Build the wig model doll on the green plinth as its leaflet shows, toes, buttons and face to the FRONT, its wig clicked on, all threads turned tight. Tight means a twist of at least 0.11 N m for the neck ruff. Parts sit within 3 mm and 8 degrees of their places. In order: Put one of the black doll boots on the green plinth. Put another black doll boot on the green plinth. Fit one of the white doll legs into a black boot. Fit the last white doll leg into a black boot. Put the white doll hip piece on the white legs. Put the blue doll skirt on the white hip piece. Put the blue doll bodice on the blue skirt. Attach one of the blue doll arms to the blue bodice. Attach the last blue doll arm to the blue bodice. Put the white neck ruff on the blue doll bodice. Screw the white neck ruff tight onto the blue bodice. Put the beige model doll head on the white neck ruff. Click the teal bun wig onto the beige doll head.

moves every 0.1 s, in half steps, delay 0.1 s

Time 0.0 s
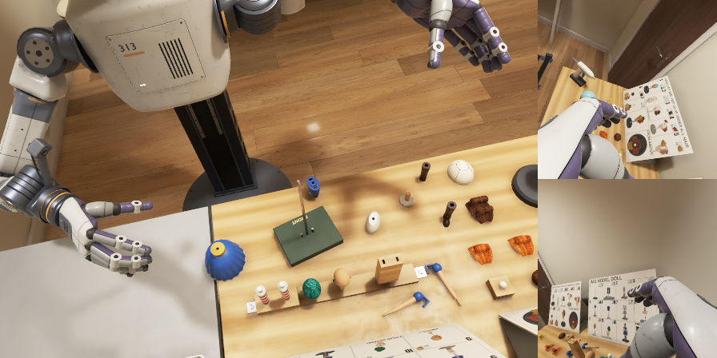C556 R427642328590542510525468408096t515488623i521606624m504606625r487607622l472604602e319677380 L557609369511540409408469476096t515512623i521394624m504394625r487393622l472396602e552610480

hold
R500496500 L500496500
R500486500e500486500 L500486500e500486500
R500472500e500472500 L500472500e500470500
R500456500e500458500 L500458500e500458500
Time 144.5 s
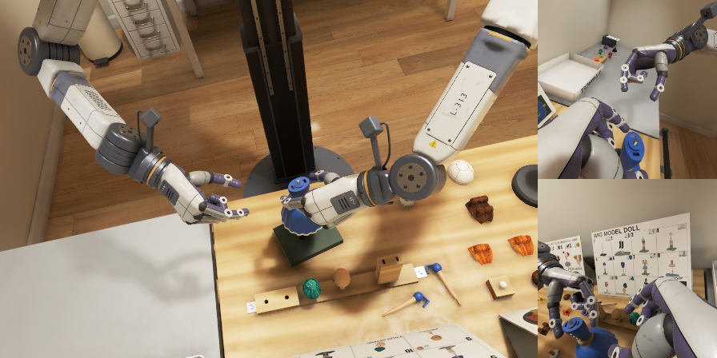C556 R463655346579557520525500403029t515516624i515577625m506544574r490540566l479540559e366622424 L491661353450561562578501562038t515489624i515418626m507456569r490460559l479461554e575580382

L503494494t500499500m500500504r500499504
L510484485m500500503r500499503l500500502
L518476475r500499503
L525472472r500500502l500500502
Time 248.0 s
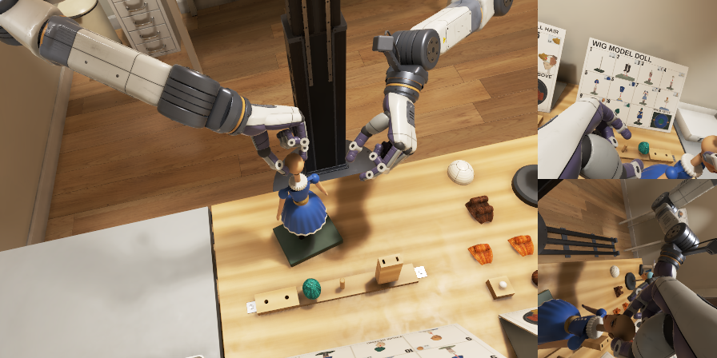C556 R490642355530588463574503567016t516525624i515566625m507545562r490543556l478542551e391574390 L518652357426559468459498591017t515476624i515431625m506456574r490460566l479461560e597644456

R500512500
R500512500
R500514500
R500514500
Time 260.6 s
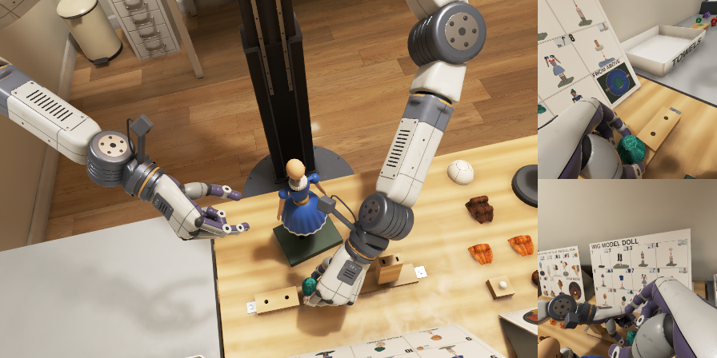C556 R465646335579557521525500403028t515517624i515577625m506544574r490540566l479539559e360584390 L492700320453587515535503593021t515479624i515429626m506456568r490460561l479460555e560621397

L500468500
L500472500m500500497r500499497l500499498
L500480500e518482491
Le511486494
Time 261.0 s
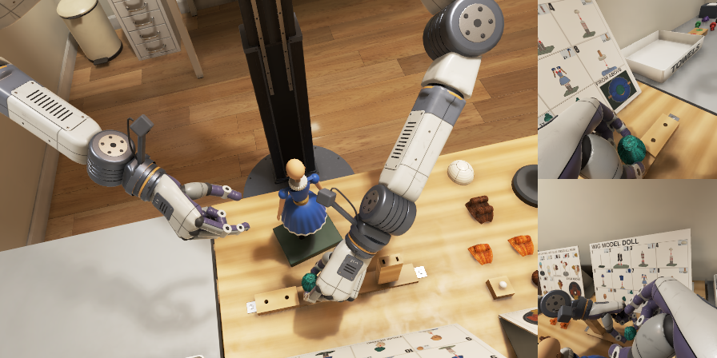C556 R465646335579557521525500403028t515517624i515577625m506544574r490540566l479539559e360584390 L492695320453587515535503593021t515479624i515429625m506456565r491459557l479459553e564617396

L500496500m500499498r499499499l500499498
hold
hold
L499474508506498501500r500498499
L500446514514496504500
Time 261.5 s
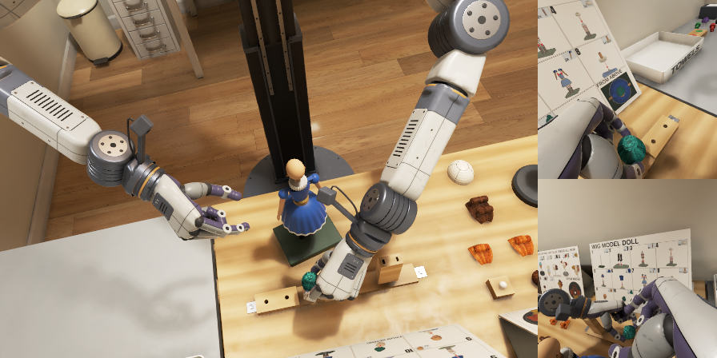C556 R465646335579557521525500403028t515517624i515577625m506544574r490540566l479539559e360584390 L492695320453587515535503593022t515479624i514429625m506455563r490458556l478458551e566616395

L502412523519492505500
L505400531525492506500
L505386533529492507500e561418483
L503382535531492507500
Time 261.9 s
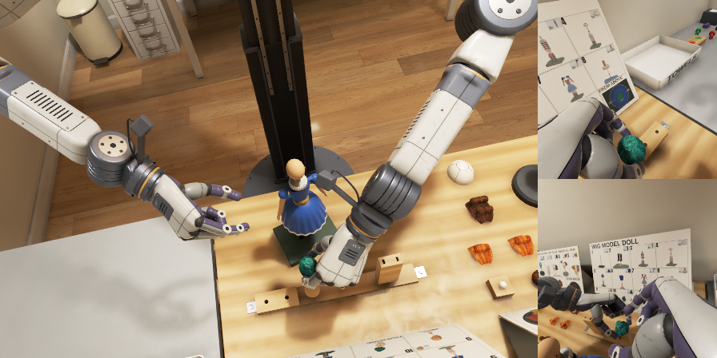C556 R465646335579557521525500403028t515517624i515577625m506544574r490540566l479539559e360584390 L492678325449583524531492595022t515479624i514429625m506455563r490457556l478458551e578602391

L503382535531490507500
L502384539531490507500
L503390547531492507500
L503394557529492509500e543442511
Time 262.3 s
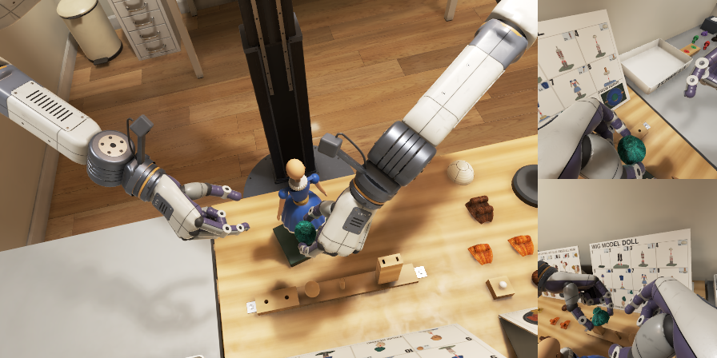C556 R465646335579557521525500403028t515517624i515577625m506544574r490540566l479539559e360584390 L493656332443574536525474593022t515479624i514429625m506455563r490457556l478458551e587590392

L503402567529492509500
L503418571527492508500
L498456562521496505500
L495496546512498504500
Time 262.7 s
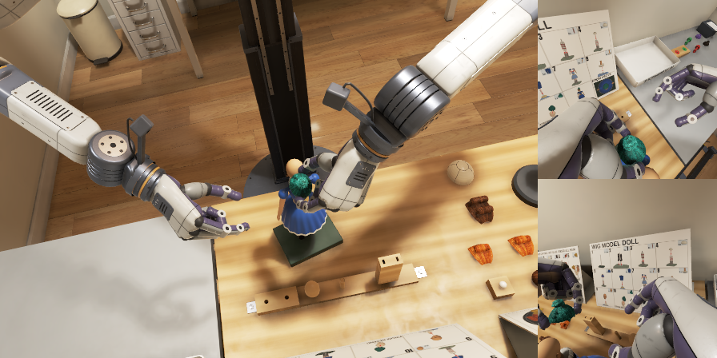C556 R465646335579557521525500403028t515517624i515577625m506544574r490540566l479539559e360584390 L493638345437564544521459589022t515479624i514430625m506455563r490457556l478458551e594581395

L494514525t499487498
hold
hold
hold
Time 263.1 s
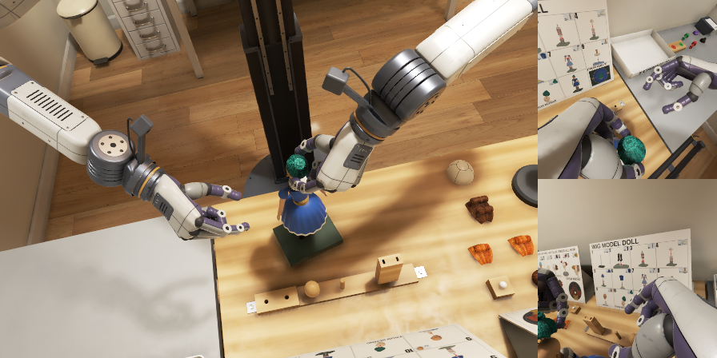C556 R465646335579557521525500403028t515517624i515577625m506544574r490540566l479539559e360584390 L492639350436562546521456587022t514479625i514430625m506455563r490457556l478458551e595582396

hold
L500502500502500498500
L500504500506500499500
L498506502506500499500t502487498
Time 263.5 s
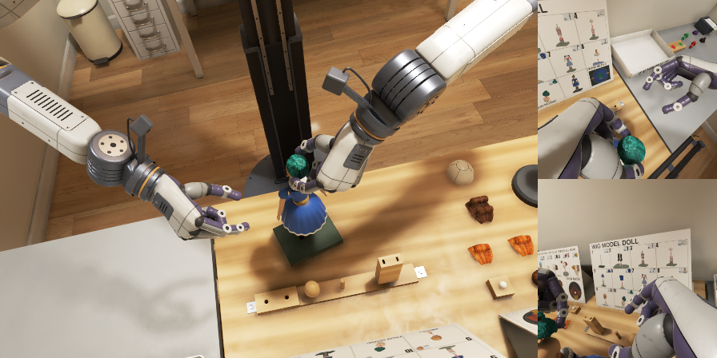C556 R465646335579557521525500403028t515517624i515577625m506544574r490540566l479539559e360584390 L492639350437562547521456587022t514479625i514430625m506455563r490457556l478458551e595582396

L497510504504500499500
L497510506
L497512506
L497510506
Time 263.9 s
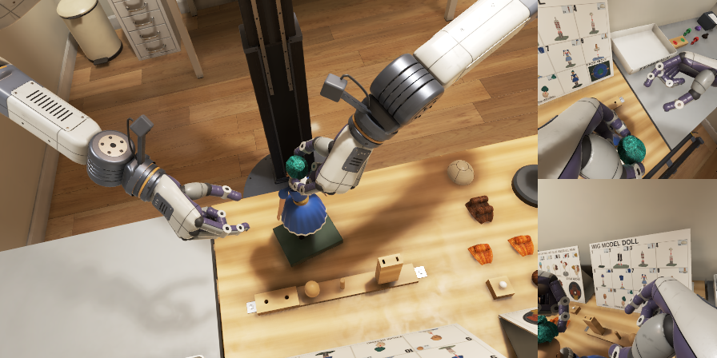C556 R465646335579557521525500403028t515517624i515577625m506544574r490540566l479539559e360584390 L492641351437561548521453586022t515479625i514430625m506455563r490457556l478458551e594583395

L497512508
L497512508
L497512508
L497512506
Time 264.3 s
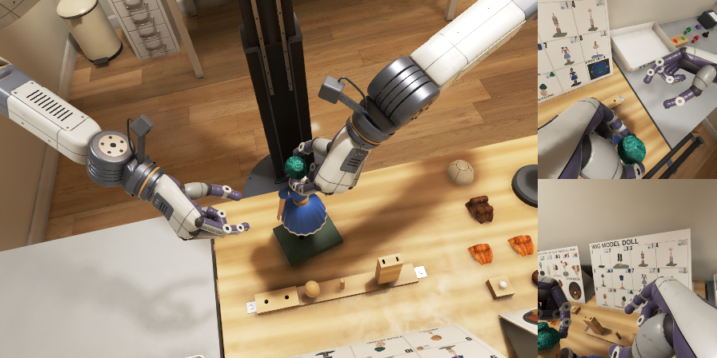C556 R465646335579557521525500403028t515517624i515577625m506544574r490540566l479539559e360584390 L491643352437561548521453586022t515479625i514430625m506455563r490457556l478458551e594584396

L497510506
L499512506
L497510506
L497512506
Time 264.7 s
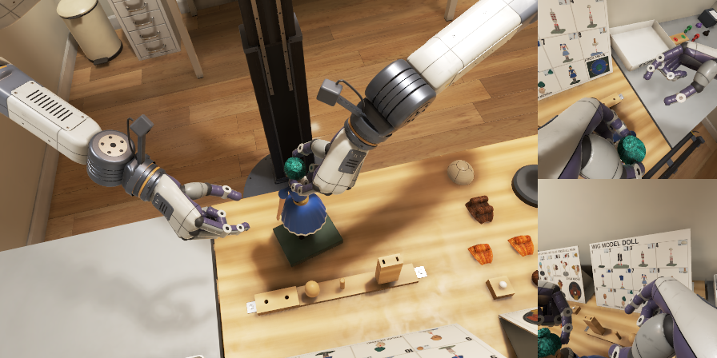C556 R465646335579557521525500403028t515517624i515577625m506544574r490540566l479539559e360584390 L491645353437561548521453586022t515479625i514430625m506455563r490457556l478458551e594585396

hold
hold
L500500500
hold
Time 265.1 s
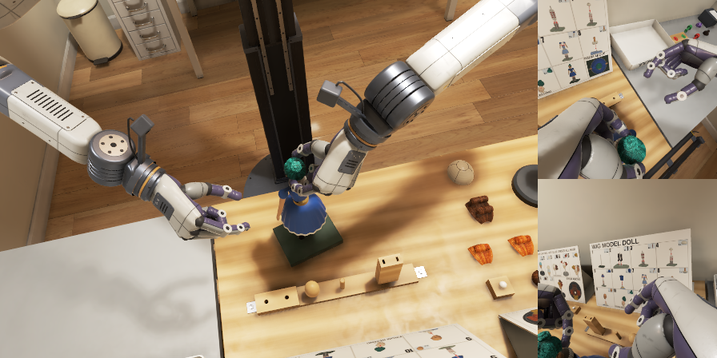C556 R465646335579557521525500403028t515517624i515577625m506544574r490540566l479539559e360584390 L491646353437561548521453586022t516480625i515430625m506455563r490457556l478458551e594586396

Lt499487497i502510498
hold
hold
hold
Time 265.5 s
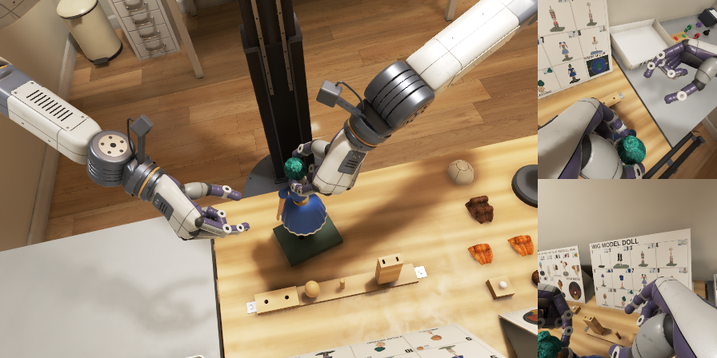C556 R465646335579557521525500403028t515517624i515577625m506544574r490540566l479539559e360584390 L491646353437561548521453586022t514479625i515430625m506455563r490457556l478458551e594586396

hold
Lt501491499i501507499
Lt500498500i500502500
Lt500502500i500498500
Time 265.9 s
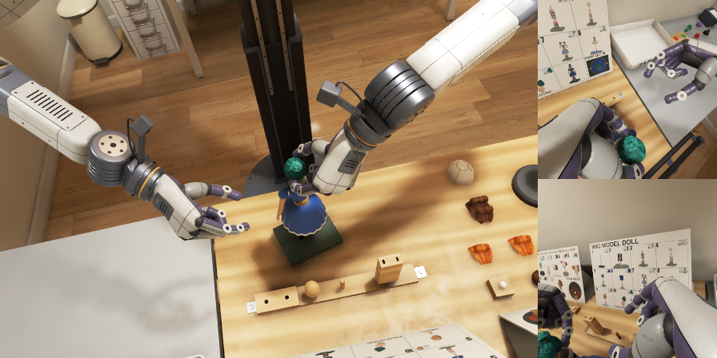C556 R465646335579557521525500403028t515517624i515577625m506544574r490540566l479539559e360584390 L491646353437561548521453586022t515480625i515430625m506455563r490457556l478458551e594586396

Lt500503500i500497500
Lt500506500i500493500m500500501r500501501l500500501
Lt500507500i500492500m500501505r500502504l500501503
Lt501505500m500502507r500501503
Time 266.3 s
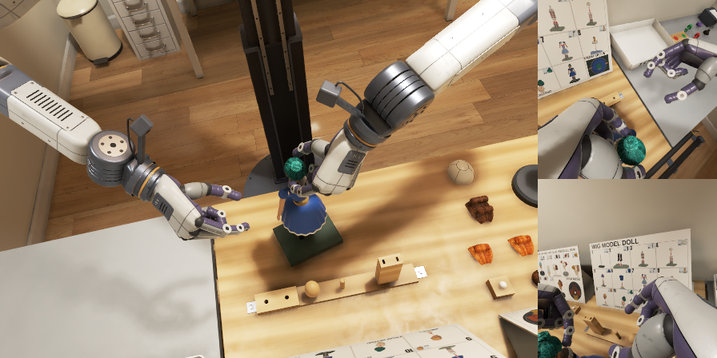C556 R465646335579557521525500403028t515517624i515577625m506544574r490540566l479539559e360584390 L491646353437561548521453586030t514485625i515424625m506455564r490458557l478458551e594586396

Lt501502500m500501507r500501506l501502505
Lm500500506l500500503
Lt500499500l500500503
Lr500500502l500500502
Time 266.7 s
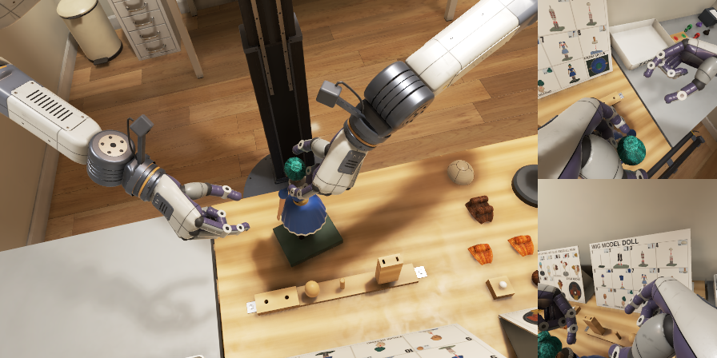C556 R465646335579557521525500403028t515517624i515577625m506544574r490540566l479539559e360584390 L491646353437561548521453586035t515488625i515420625m506457572r490459563l478460556e594586396

Lm500500501r500500502
R494496499t500492500i500508500 L505496497r500500502l500500501
R476484498t500488500i500513500 L516482486l500500501
R454472499t500489500i500511500 L534470477t500508500i500491500r500501501
